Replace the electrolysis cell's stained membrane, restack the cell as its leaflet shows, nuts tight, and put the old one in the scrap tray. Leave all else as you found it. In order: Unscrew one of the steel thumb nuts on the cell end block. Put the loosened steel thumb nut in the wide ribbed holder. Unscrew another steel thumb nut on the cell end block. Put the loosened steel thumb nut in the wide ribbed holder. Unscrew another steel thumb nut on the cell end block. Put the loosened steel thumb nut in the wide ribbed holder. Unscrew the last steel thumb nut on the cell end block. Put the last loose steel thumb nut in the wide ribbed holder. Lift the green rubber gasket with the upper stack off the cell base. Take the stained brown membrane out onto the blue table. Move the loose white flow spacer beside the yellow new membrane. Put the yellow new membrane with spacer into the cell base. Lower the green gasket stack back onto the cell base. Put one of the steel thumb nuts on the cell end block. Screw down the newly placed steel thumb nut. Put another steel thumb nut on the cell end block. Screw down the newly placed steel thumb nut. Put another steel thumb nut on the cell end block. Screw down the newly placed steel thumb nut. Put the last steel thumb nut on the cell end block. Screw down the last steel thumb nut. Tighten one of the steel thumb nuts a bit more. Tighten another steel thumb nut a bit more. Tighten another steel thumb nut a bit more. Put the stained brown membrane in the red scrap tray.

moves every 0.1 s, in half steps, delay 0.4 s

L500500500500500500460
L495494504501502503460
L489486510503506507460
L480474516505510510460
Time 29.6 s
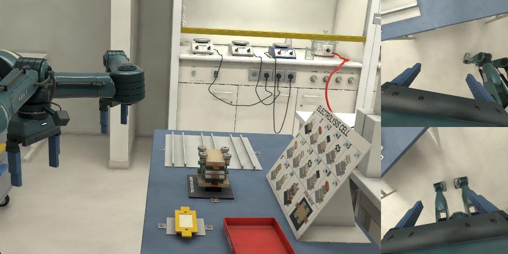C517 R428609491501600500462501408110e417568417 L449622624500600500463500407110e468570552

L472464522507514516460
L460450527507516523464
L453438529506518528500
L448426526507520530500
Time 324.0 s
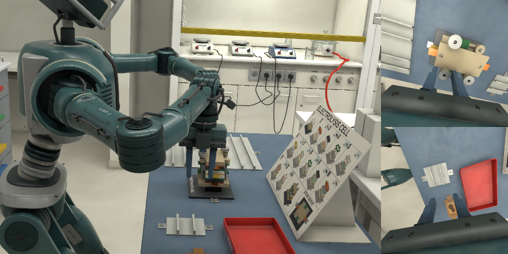C517 R516620526500600500600500502042e485578458 L520631608501600500517500401033e486575675

L500500500500382500500
L500500500500382500500
L500500500500382500500
L500500500500384500500
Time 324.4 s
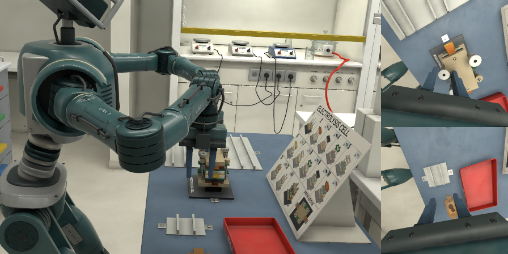C517 R516620526500600500600500502042e485578458 L520630608501600500585499447033e486574675

L500500500500384500500
L500500500500382500500
L500500500502382501500
L500500500502384501500e503492499
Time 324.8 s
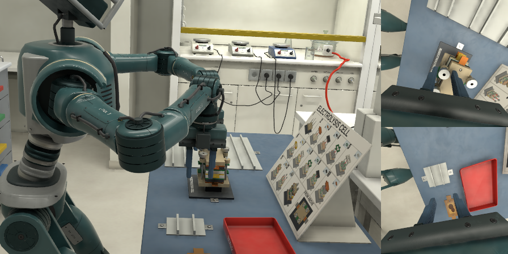C517 R516620526500600500600500502042e485578458 L520630608501600500596499528033e486575675

L500500500500384500500
L500500500501382498500
L500500500500382500500
L498500499500384500500
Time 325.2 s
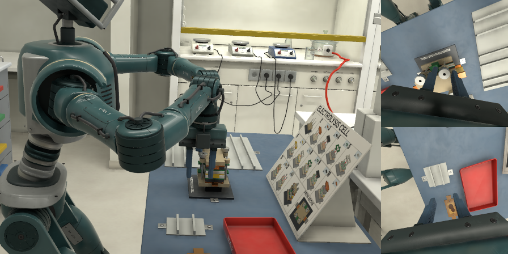C517 R516620526500600500600500502042e485578458 L520630608500600500543500590033e486575675

L500500500500384500500
L500500500500384500500
L500500500500382500500
L500500500502382501500
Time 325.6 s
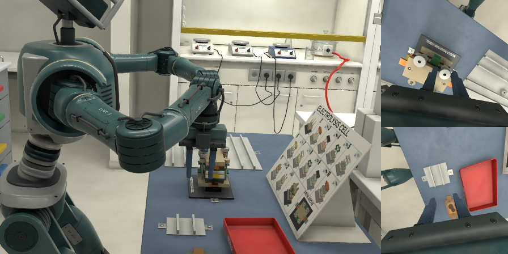C517 R516620526500600500600500502042e485578458 L520630608501600500462501592033e486575675

L500500500502382501500
L500500500500408500500
L500502500500454500500
L500502500500488500500
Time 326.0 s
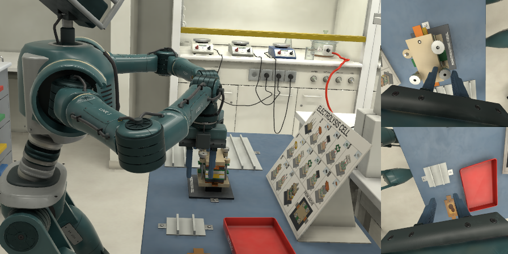C517 R516620526500600500600500502042e485578458 L520630608501600500406501533033e486575676

L500500500
hold
L500500500500500500467
L500500500
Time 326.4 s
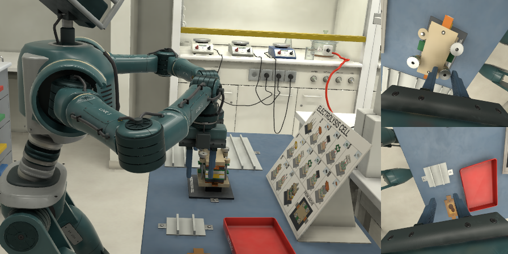C517 R516620526500600500600500502042e485578458 L520630608501600500402501482033e486576675

hold
hold
L502500501500524500500
L502500501500570500500
L502500501500604500500e501494498
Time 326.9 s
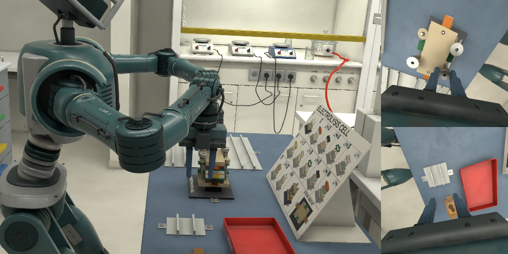C517 R516620526500600500600500502042e485578458 L520630607501600500402501481025e486576675

L502500501500616500500
L502500501500618500500
L502500501500618500500
L502500501500618500500
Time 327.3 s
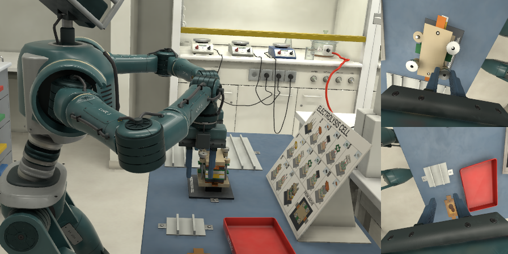C517 R516620526500600500600500502042e485578458 L520630607501600500400501503024e486576675

L503500499500618500500
L503500499500618500500
L503500499500618500500
L503500499500620500500e502490501
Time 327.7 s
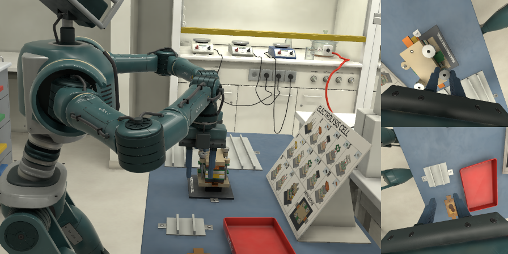C517 R516620526500600500600500502042e485577458 L520630608501600500434500576024e486575675

L503500499500618500500
L503500499500618500500
L503500499500618500500
L503500499500620500500
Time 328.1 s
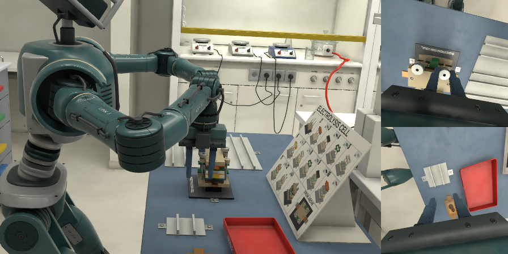C517 R516620526500600500600500502042e485577458 L520630608501600500512500599024e486575675

L503500499497620501500
L501500498497618501500
L501500498500618500500
L501500498500618500500
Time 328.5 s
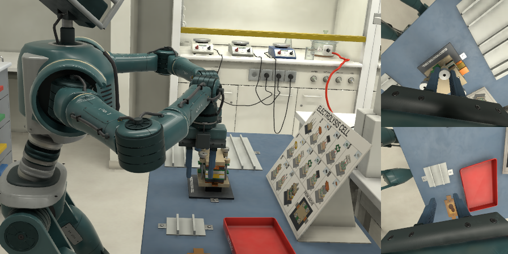C517 R516620526500600500600500502042e485578458 L520631608501600501582499557024e486574675

L501500498500618500500
L501500498500618500500
L501500498499618502500e502494501
L501500498499616502500
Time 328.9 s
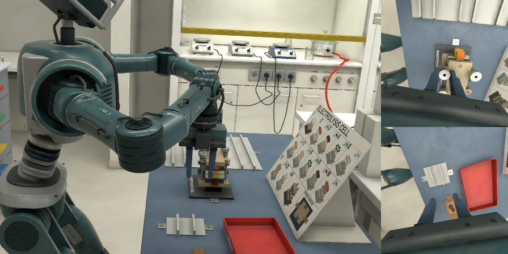C517 R516620526500600500600500502042e485578458 L520631608501600500597499476024e486575676

L501500498500616500500
L501500498500618500500
L500500500500618500500
L500500500500616500500
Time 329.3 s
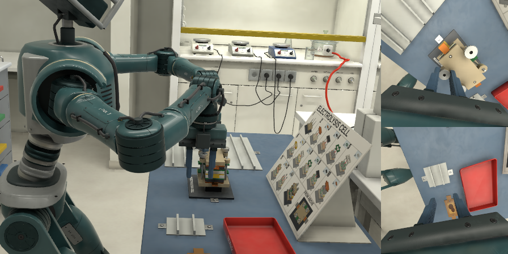C517 R516620526500600500600500502042e485578458 L520631608501600500547500412024e486575675

L500500500500618500500
L500500500500592500500
L500500500500548500500
hold
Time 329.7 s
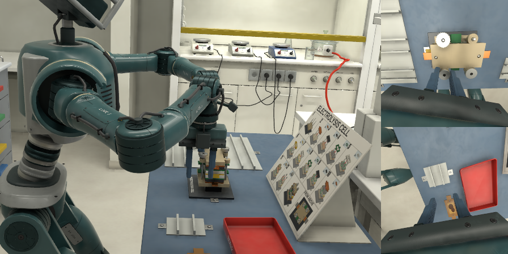C517 R516620526500600500600500502042e485578458 L520631608501600500466500406024e486575675

hold
hold
L500500500500500500514
L500500500500500500509
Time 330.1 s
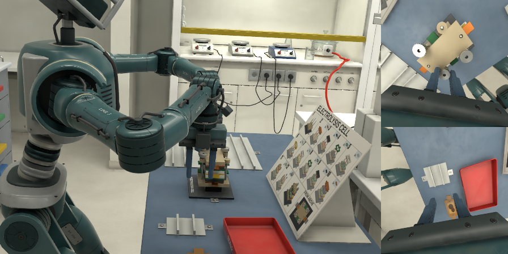C517 R516620526500600500600500502042e485578458 L520631608501600500417501444024e486575675

hold
hold
L500500500500474500500
L500500500500430500500e502494501
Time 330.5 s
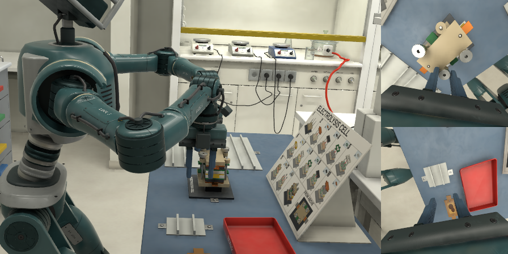C517 R516620526500600500600500502042e485578458 L520631608501600500417501445031e486575675

L500500500500396500500
L500500500500384500500
L500500500500384500500
L502500501500384500500
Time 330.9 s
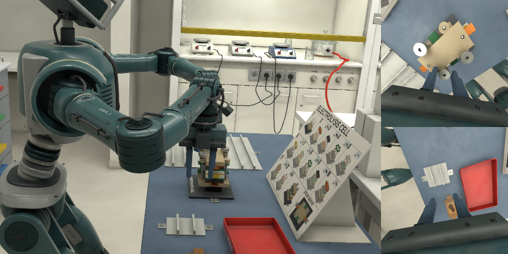C517 R516620526500600500600500502042e485578458 L520631608501600500425501434033e486575675

L500500500500382500500
L500500500500382500500
L500500500500384500500
L500500500500384500500e502494501
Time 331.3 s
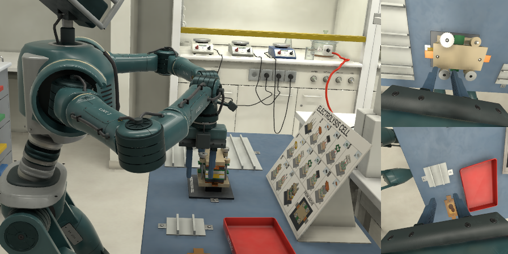C517 R516620526500600500600500502042e485578458 L520631608501600500496500400033e486575675

L500500500500382500500
L500500500500382500500
L500500500500382500500
L500500500500384500500
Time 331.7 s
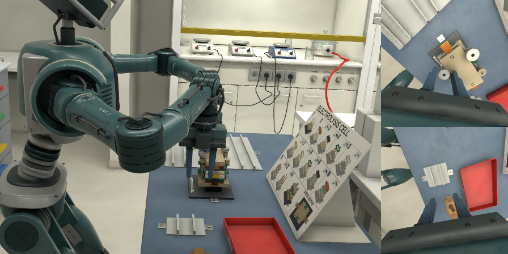C517 R516620526500600500600500502042e485578458 L520631608501600500572499430033e486575675

L500500500501384498500
L500500500501382498500
L500500500500382500500
L500500500500384500500
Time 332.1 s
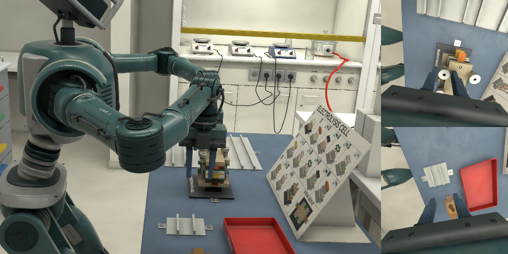C517 R516620526500600500600500502042e485578458 L520631608501600500600499508033e486575675

L500500500500384500500
L500500500500384500500e502494497
L500500500500382500500
L500500500500382500500
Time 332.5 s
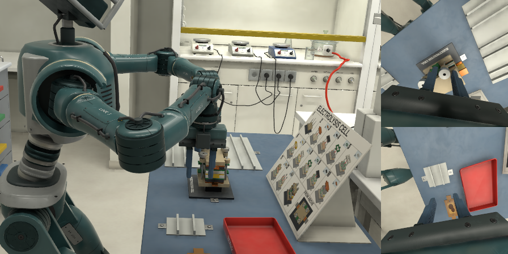C517 R516620526500600500600500502042e485578458 L520631608501600500561500579033e486575675

L500500500500384500500
L500500500500384500500
L500500500500382500500
L500500500500382500500
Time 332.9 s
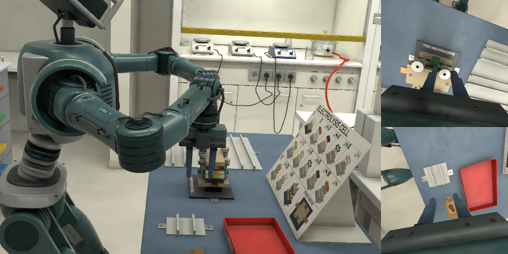C517 R516620526500600500600500502042e485577458 L520631608501600500481500598033e486575675

L500500500502384501500
L500500500502384501500
L498500499500408500500e501498498
L500500500500452500500
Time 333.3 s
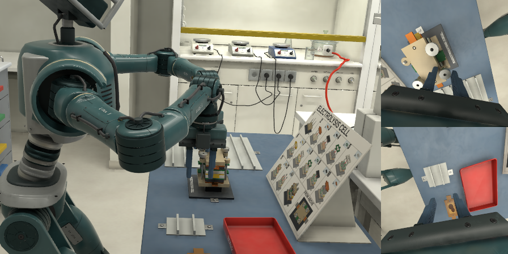C517 R516620526500600500600500502042e485578458 L520631608501600500414501552033e486575675

hold
hold
hold
L500500500500500500467
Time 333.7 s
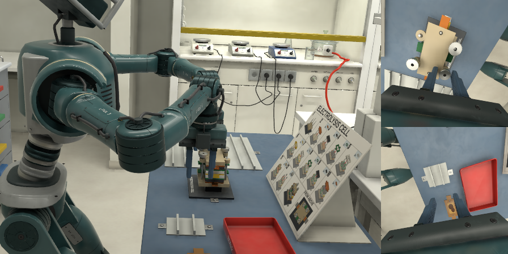C517 R516620526500600500600500502042e485578458 L520631607501600500401501483033e487576675

hold
hold
hold
L502500501498526499500
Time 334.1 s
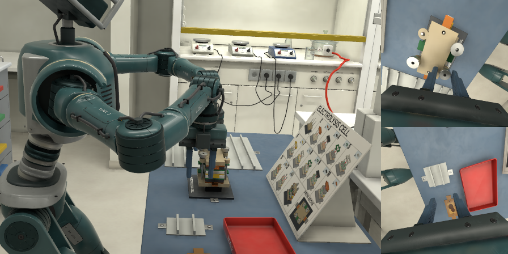C517 R516620526500600500600500502042e485578458 L520631608501600500402501481033e487575675

L502500501498570499500
L502500501500604500500
L502500501500616500500
L502500501500618500500
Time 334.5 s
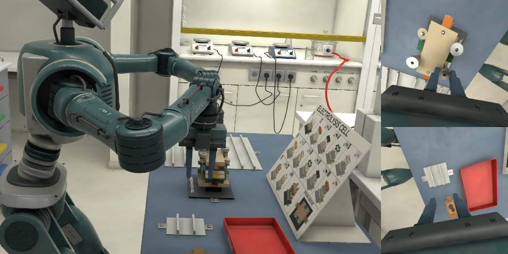C517 R516620526500600500600500502042e485578458 L520631608500600500402501483025e487575675

L502500501500618500500e501496498
L502500501500618500500
L503502499500618500500
L503500499500618500500
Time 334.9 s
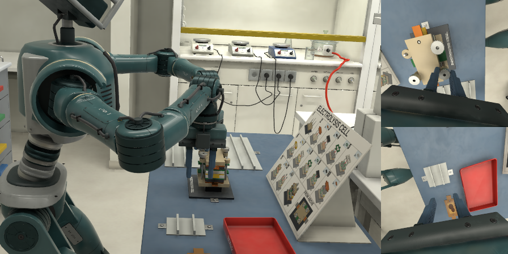C517 R516620526500600500600500502042e485578458 L520631608501600500414501552025e486576675

L503500499500618500500
L503500499500620500500e501496498
L503500499500620500500
L503500499499618502500
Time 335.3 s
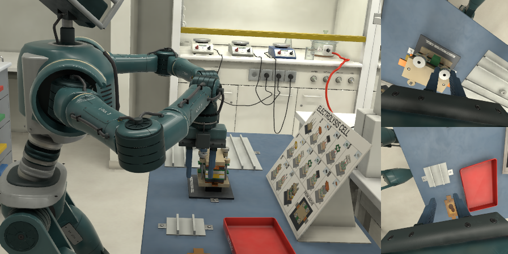C517 R516620526500600500600500502042e485578458 L520631608501600500481500598025e486575675

L503500499499618502500
L503500499498618499500
L503500499498620499500
L501500498497620501500e502492501
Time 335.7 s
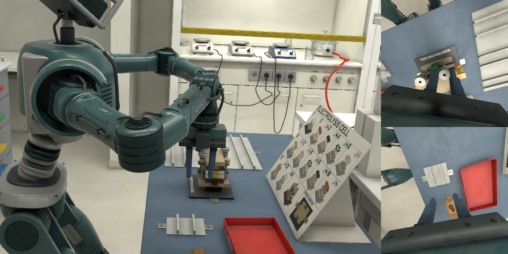C517 R516620526500600500600500502042e485577458 L520631608501600500561499579025e486575675

L501500498499618502500
L501500498500618500500
L501500498500618500500
L501500498499618502500
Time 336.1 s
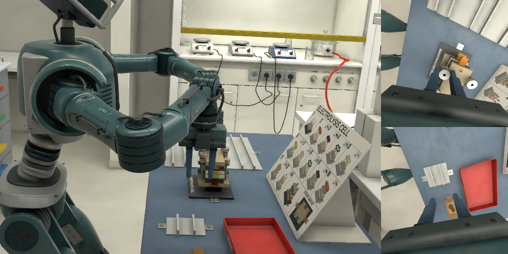C517 R516620526500600500600500502042e485577458 L520631608501600500600499508025e486575675

L501500498499618502500
L501500498500618500500
L501500498500616500500
L501500498500616500500
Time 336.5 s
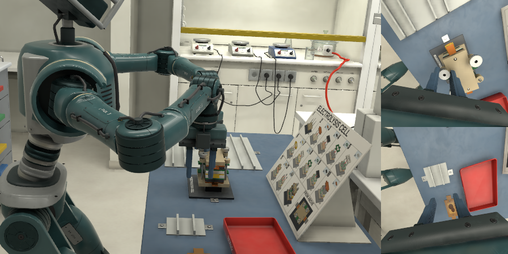C517 R516620526500600500600500502042e485578458 L520631608501600500572499431025e486574675

L500500500500618500500
L500500500500618500500e502494501
L500500500500616500500
L500500500500592500500
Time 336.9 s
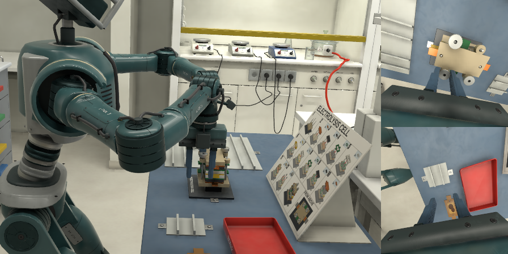C517 R516620526500600500600500502042e485578458 L520631608501600500497500400025e486575675

L500500500500548500500
hold
hold
L500500500500500500514
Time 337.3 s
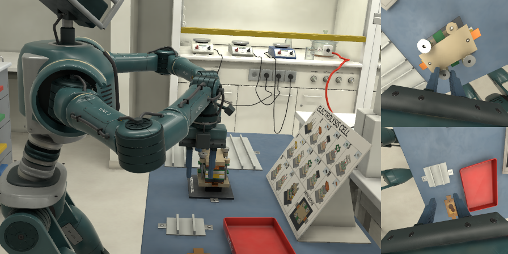C517 R516620526500600500600500502042e485578458 L520631608501600500424501435025e486574675

L500500500500500500508
hold
hold
L500500500500492500500
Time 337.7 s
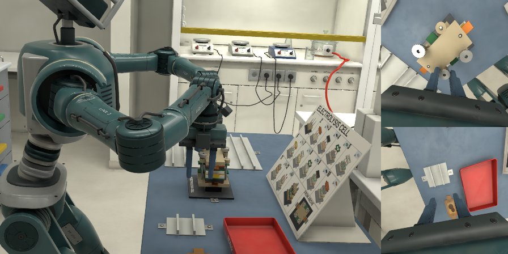C517 R516620526500600500600500502042e485578458 L520631608501600500417501444025e486574675

L500500500500454500500
L500500500500412500500
L500500500500388500500
L500500500500384500500
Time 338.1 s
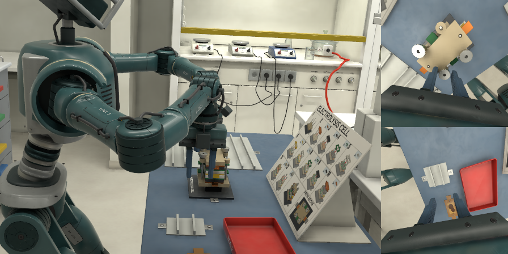C517 R516620526500600500600500502042e485578458 L520631608501600500417501444033e486574675

L500500500500384500500
L500500500500384500500e502494501
L500500500500384500500
L502500501500384500500
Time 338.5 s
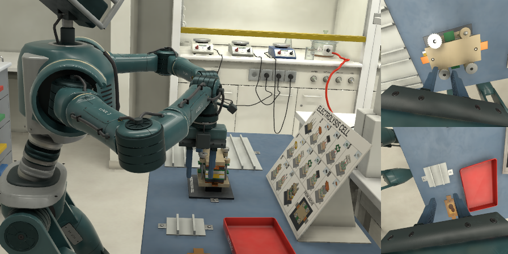C517 R516620526500600500600500502042e485578458 L520631608501600500465500406033e486575675

L500502500500384500500
L500500500500384500500
L500500500500384500500
L500500500500384500500
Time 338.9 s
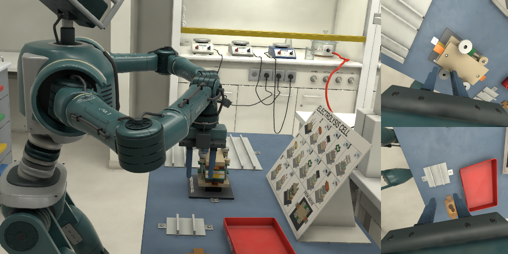C517 R516620526500600500600500502042e485578458 L520631608501600500546500411033e486574675

L500500500500384500500
L500500500500384500500
L500500500500384500500
L500500500501384498500e502494497
